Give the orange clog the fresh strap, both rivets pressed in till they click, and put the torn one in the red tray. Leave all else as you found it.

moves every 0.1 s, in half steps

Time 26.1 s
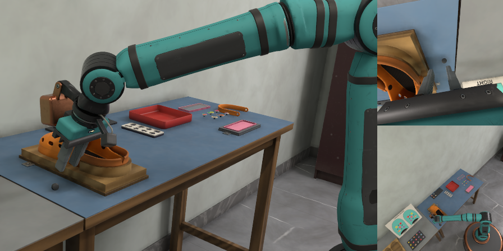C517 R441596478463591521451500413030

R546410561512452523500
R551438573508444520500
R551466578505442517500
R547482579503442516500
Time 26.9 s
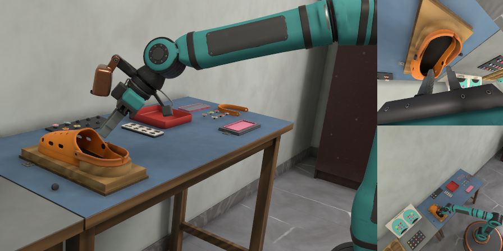C517 R456586503441581492514500401030

R543500577497442512500
R544498583496438513500
R538506581494434513500
R527518570493432512500
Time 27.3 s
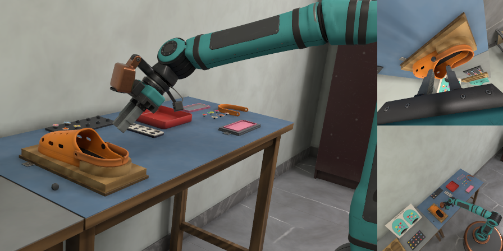C517 R463587517443576468549500413030

R509534549493434510500
R492548532493438507500
R485550516495446506500
R485540508496458504500
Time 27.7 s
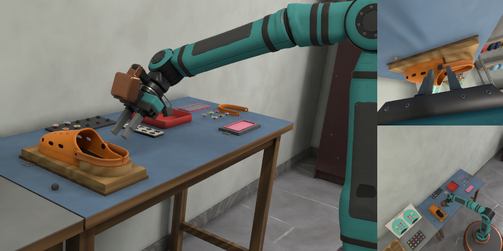C517 R461595523454571447576500435030

R491526502497474503500
hold
hold
R503498500500498500500
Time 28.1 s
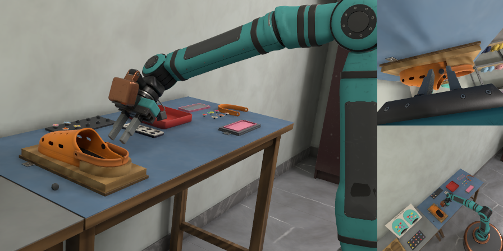C517 R461597523458570443581500441030

hold
hold
hold
R497506492
